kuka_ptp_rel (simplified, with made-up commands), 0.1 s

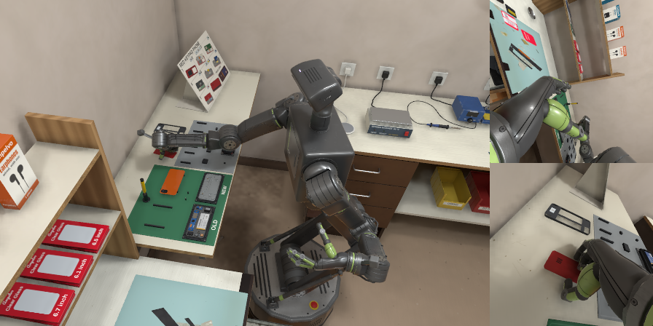R joints 57 3 -3 36 -35 -97 115, 620 -355 -5, 20 -9 -98, -41 -91 0, 29, tips 15 17 107, 16 77 108, 6 44 74, -10 40 66, -21 39 59. L joints -37 -8 97 134 137 -89 57, 119 347 266, 57 -77 28, -81 -49 32, 96, tips 15 12 123, 21 -106 124, 4 -106 125, -13 -107 122, -28 -104 102. Torso joints 415. Base. Camera 372 950 1193, -7 -71 -70, -100 8 2

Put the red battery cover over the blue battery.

R: GRIP(27.8)
R: SET_thumb({thumb_x 0.5, thumb_y 2.7, thumb_z -0.8})
R: SET_index({index_x 0.6, index_y -2.5, index_z 0.0})
